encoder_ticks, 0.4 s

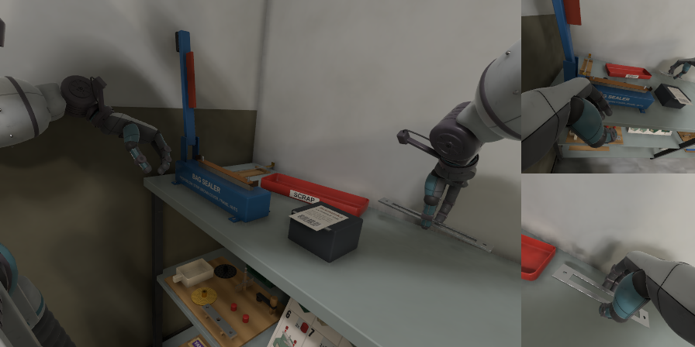R joints 101 52 -124 99 40 -38 83, 725 -277 74, 1 7 -100, 100 -2 1, 31, tips 21 29 153, 33 81 154, 9 81 155. L joints -32 15 30 140 66 -66 18, 293 273 106, 6 -71 -70, -98 -19 11, 30, tips 21 -33 153, 30 -83 155, 6 -83 155. Torso joints 554. Base. Camera -27 -439 334, 68 68 -29, 72 -68 10
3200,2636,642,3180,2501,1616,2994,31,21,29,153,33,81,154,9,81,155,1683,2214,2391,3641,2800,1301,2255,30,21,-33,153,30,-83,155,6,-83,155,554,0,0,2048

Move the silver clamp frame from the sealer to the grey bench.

3135,2616,655,3139,2430,1637,3045,16,21,41,151,33,75,153,8,76,153,1683,2213,2391,3640,2801,1302,2255,31,22,-33,153,30,-83,155,6,-83,155,554,0,0,2048
